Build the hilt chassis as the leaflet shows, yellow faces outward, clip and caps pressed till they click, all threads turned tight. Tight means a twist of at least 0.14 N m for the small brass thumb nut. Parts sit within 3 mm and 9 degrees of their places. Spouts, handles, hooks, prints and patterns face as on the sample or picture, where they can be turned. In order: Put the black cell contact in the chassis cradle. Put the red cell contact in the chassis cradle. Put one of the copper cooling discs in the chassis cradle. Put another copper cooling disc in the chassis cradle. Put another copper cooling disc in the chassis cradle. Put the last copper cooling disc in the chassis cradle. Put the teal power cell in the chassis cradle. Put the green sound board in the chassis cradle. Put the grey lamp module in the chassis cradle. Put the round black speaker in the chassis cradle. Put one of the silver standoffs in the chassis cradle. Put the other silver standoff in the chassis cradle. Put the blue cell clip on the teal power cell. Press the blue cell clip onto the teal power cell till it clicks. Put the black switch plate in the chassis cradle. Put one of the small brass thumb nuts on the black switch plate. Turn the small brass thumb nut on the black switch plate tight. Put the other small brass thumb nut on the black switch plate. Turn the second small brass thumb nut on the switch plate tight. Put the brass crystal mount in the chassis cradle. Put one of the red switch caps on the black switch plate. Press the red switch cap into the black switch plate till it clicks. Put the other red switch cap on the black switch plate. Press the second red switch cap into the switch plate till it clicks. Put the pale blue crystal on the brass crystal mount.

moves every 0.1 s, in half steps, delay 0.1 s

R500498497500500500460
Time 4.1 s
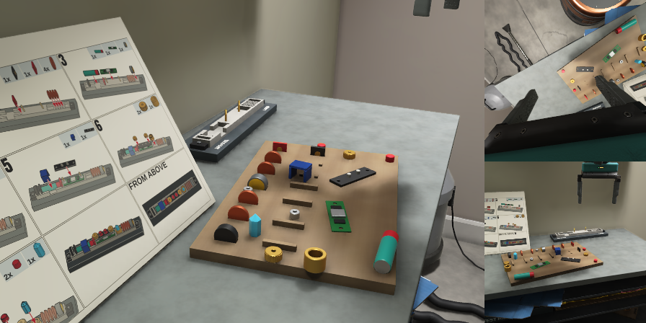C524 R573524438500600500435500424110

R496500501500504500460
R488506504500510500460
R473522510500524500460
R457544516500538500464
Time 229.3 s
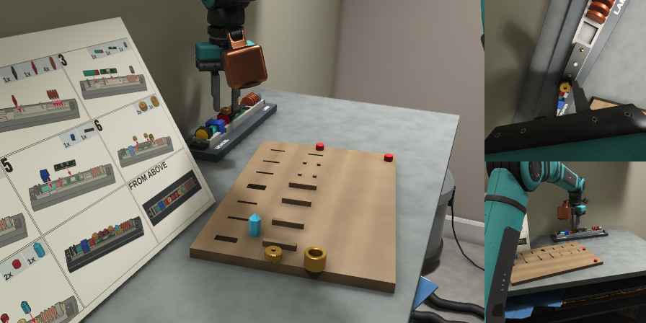C524 R494578489500600500597500525026

hold
hold
R500496497500500500500
R500496497500508500500
R500496497500546500496
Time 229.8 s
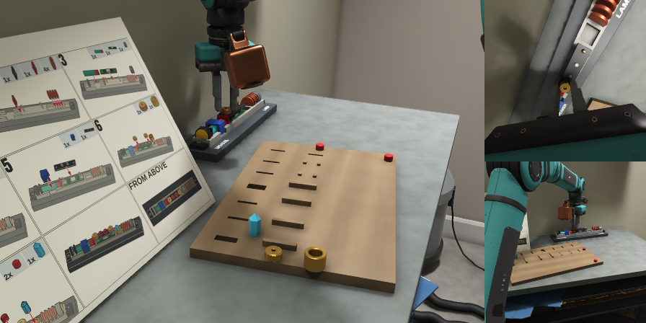C524 R495578489500600500597500526020

R500496497500590500500
R500496497500626500500
R500496497500644500500
R500496497500650500500
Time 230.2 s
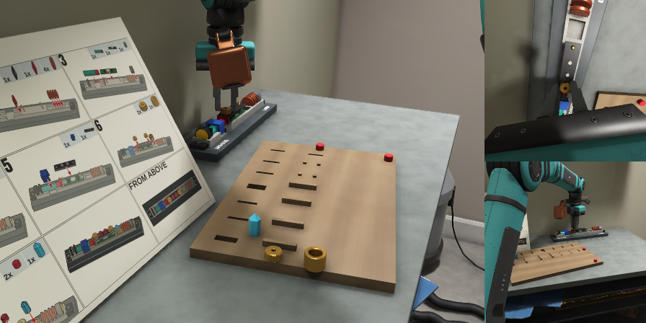C524 R495578489500600500598500482020

R500496497500646500500
R500496497500608500500
R499496498500564500500
hold
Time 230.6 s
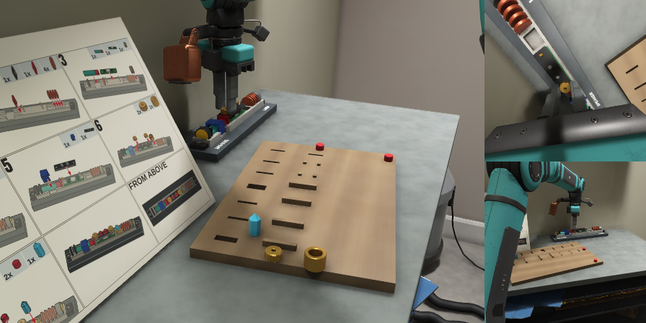C524 R495578489500600500563500422020

hold
hold
hold
R500496497500500500510
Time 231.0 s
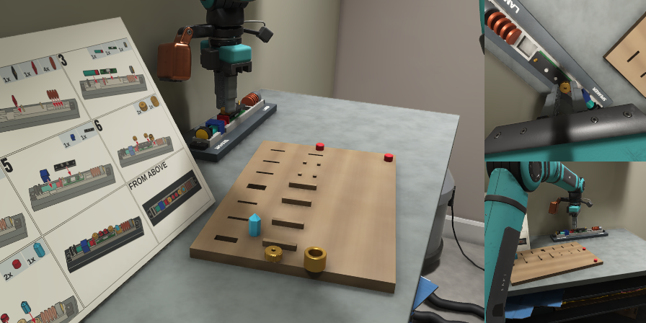C524 R495578489501600500557500418020

R500496497500500500506
hold
hold
hold
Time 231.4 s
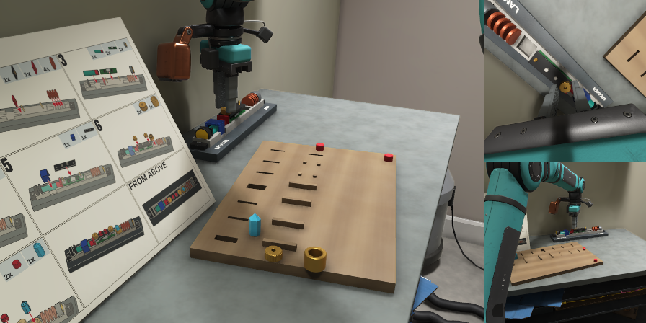C524 R494578489501600500557500418026

hold
R499496498501492502500
R499496498500454500500
R500496497500410500500
R500498497500374500500
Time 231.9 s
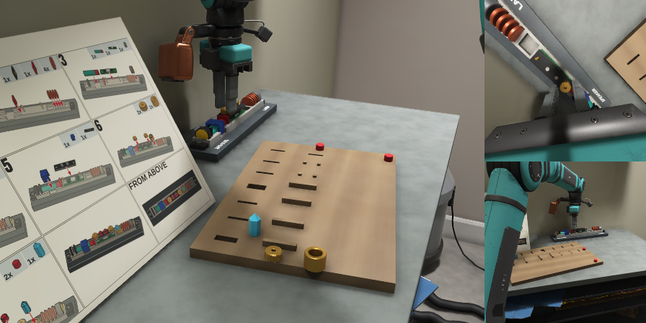C524 R494578489500600500571500429026

R500498497500356500500
R500496497500350500500
R500496497500354500500
R500496497500392500500
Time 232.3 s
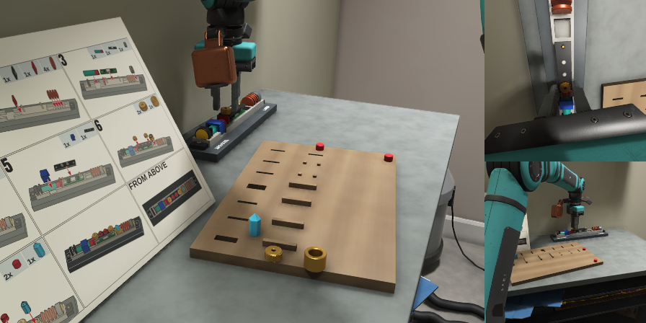C524 R494578489500600500600500498026

R500496497500436500500
hold
R499498498502492499474
hold
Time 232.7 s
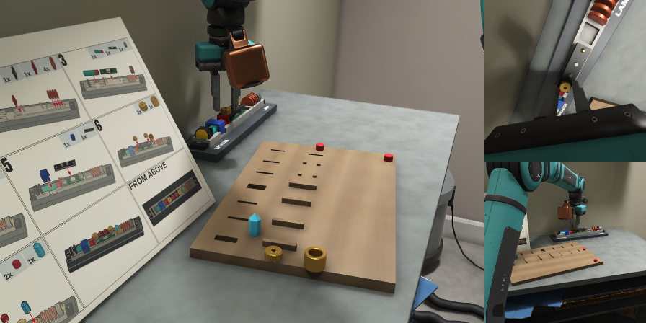C524 R494578489500600500597500525022

hold
R499498498500500500500
R499498498500506500500
R500498497500542500500
R500498497500584500500
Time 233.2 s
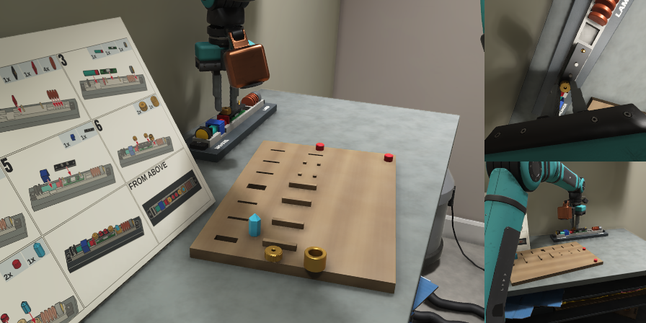C524 R495578489500600500598500522020

R500498497500618500500
R500498497500636500500
R500498497500642500500
R500498497500638500500
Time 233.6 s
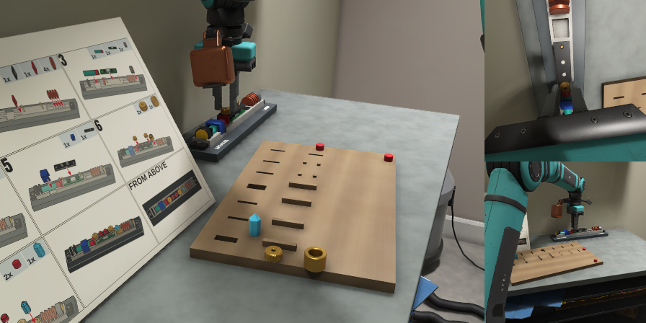C524 R494578489500600500591500458020

R500498497500602500500
R500498497500560500500
hold
hold
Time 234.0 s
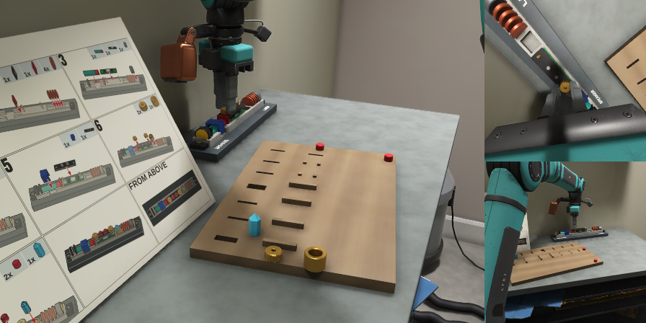C524 R494578489500600500564500423020

hold
hold
R500498497500508500500
R500498497500516500500
hold
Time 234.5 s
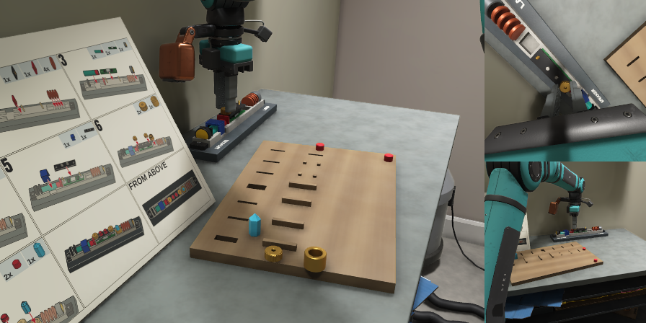C524 R494578489500600500562500422020

hold
hold
R500498497500502500500
hold
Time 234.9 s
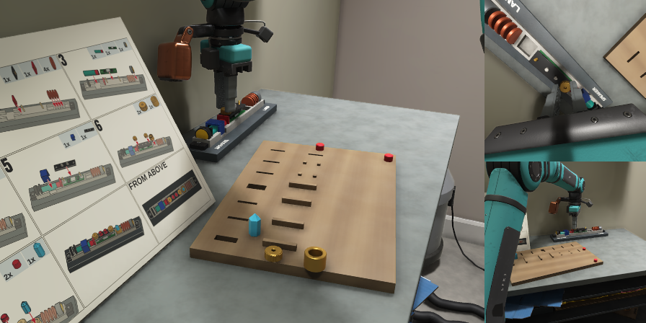C524 R494578489500600500558500418020

hold
R500498497500502500510
R500498497500500500506
hold
R500496497500500500500
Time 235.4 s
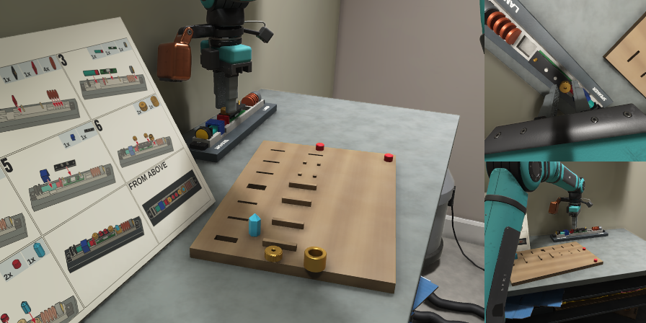C524 R494578489500600500558500418026

hold
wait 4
R499496498500492500500
R499496498500454500500
R499496498500412500500
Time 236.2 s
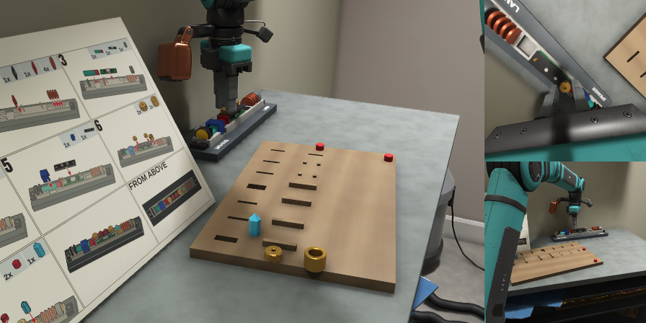C524 R494578489500600500561500421026

R500496497500374500500
R500496497500356500500
R500496497500350500500
R500498497500354500500
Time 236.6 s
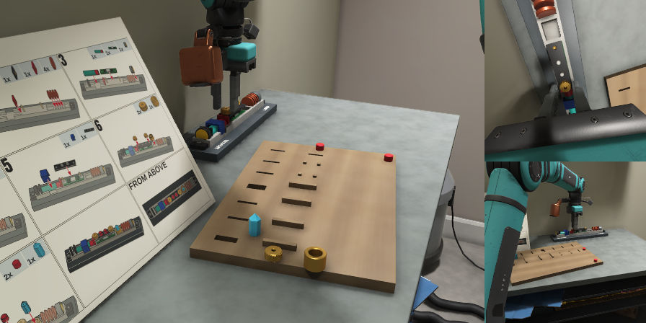C524 R494578489500600500598500478026

R500498497500392500500
R500498497500436500500
hold
R500496497502492499474
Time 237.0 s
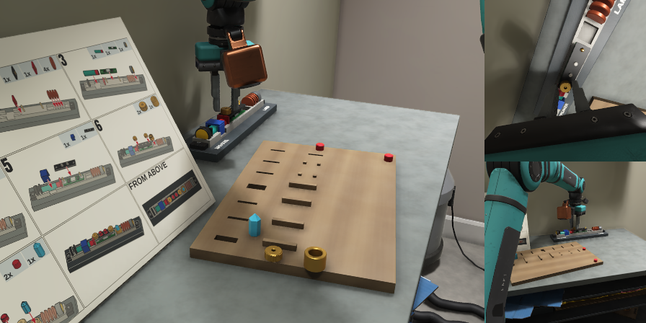C524 R494578489500600500597500525026

hold
R499496498
hold
R499496498500506500500
R499496498500542500500
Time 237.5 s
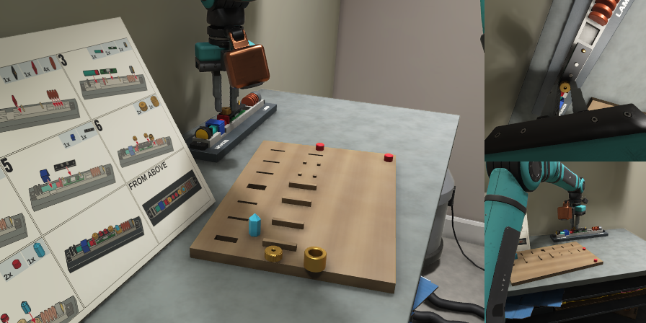C524 R495578489500600500597500525020

R499496498500584500500
R499496498500620500500
R499496498500638500500
R499496498500644500500
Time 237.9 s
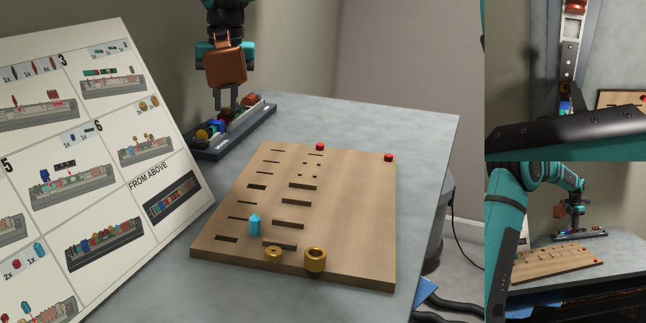C524 R494578489500600500597500477020

R500496497500640500500
R500496497500606500500
hold
hold
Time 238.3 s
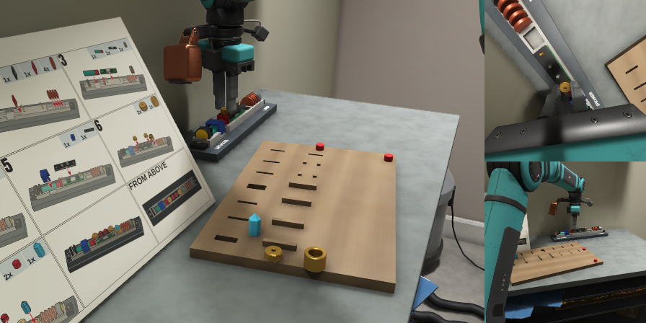C524 R494578489500600500567500426020

hold
hold
hold
R500496497500510500500
R500496497500518500500
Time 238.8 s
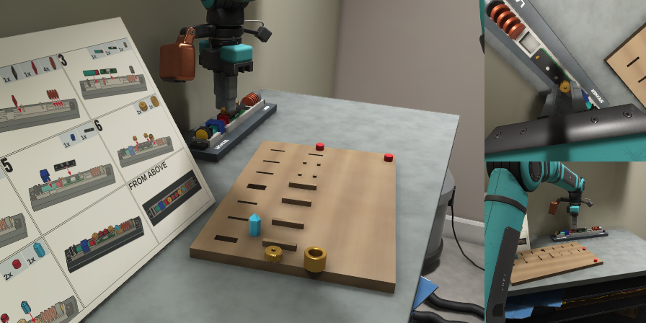C524 R494578489500600500564500423020

hold
hold
hold
hold
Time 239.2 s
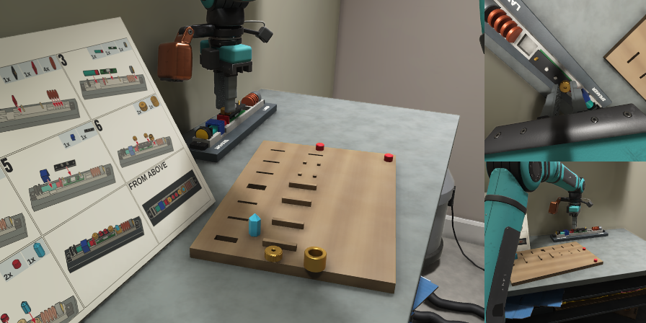C524 R494578489500600500559500419020

R500496497502504499500
hold
hold
hold
R502496499500502500510
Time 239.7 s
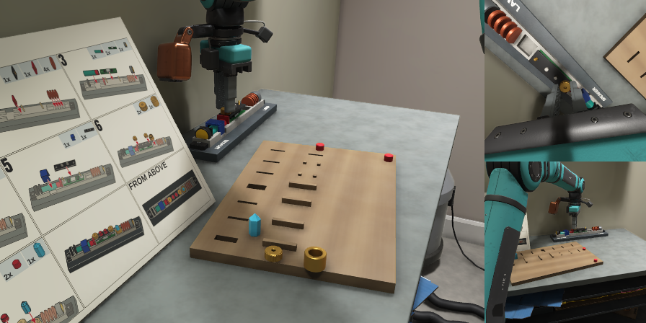C524 R494578489500600500558500419020

R502496499500502500506
hold
hold
hold
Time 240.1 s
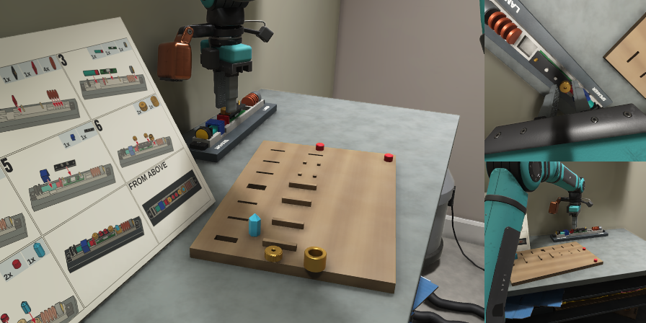C524 R495578489500600500558500418026

hold
R499484496
R503472490
R517460465500496500500
R533458434500490500500
R550464392500482500500
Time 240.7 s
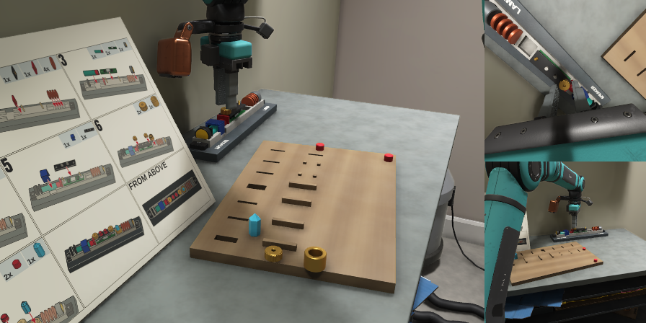C524 R495575487500600500558500419026

R560472359500478500504
R557484334500474500500
R546490320500472500500
R533496312500468500500
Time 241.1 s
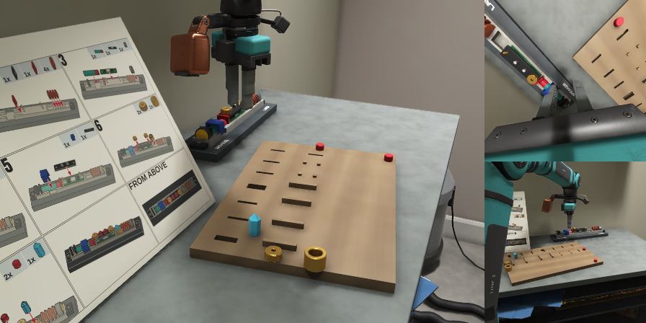C524 R504571467500600500567500426030

R521500309500466500500
R512502307500466500500
R507504306500466500500
R504506306497466500500
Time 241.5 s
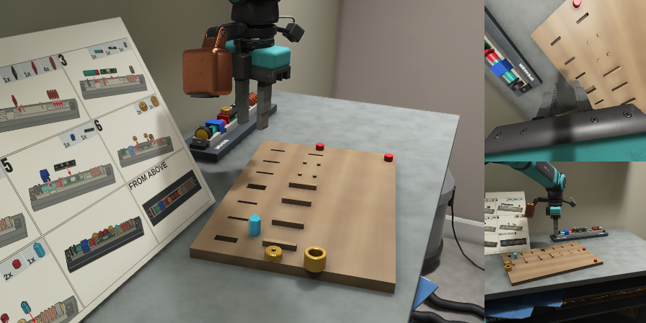C524 R507571438500600501579501439030

R504508306497466500500
R507512306497466500500
R511514309497470500500
R516518312498470501500
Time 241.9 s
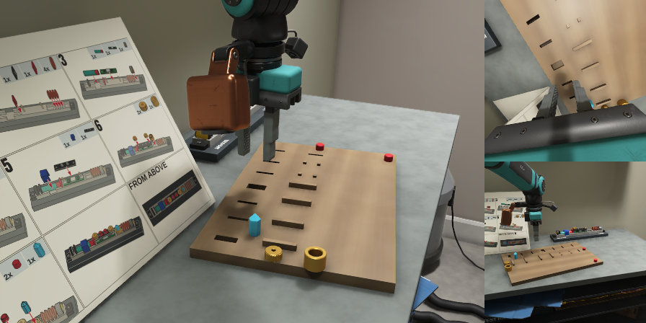C524 R507573409500600501589500454030

R520524321498472501500
R520532349498476501500
R516540384498482501500
R510548428497488500500
